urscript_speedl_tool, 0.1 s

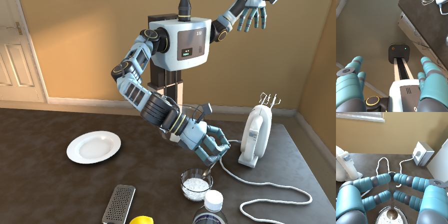R 155 388 464, 85 46 -25, -22 -11 -97, 4, tips 19 -10 109, 19 11 109, -19 10 109, -19 -9 109. L 380 163 1075, 0 100 0, -79 0 -62, 112, tips 19 66 131, 19 -66 131, -19 -66 131, -19 66 131. Camera 541, 0 49 87, 100 0 0

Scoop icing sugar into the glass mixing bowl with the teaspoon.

speedl(in_tool([-0.088, -0.003, 0.044, -0.05, 0.05, 0.05]), a=5) # right
rq_move(255) # right
set_thumb([0.000, 0.000, 0.000]) # right
set_index([0.000, 0.000, 0.000]) # right
set_middle([0.000, 0.000, 0.000]) # right
set_ring([0.000, 0.000, 0.000]) # right
speedl(in_tool([0.000, 0.000, 0.000, 0.00, 0.00, 0.00]), a=5) # left
rq_move(0) # left
set_thumb([0.000, 0.000, 0.000]) # left
set_index([0.000, 0.000, 0.000]) # left
set_middle([0.000, 0.000, 0.000]) # left
set_ring([0.000, 0.000, 0.000]) # left
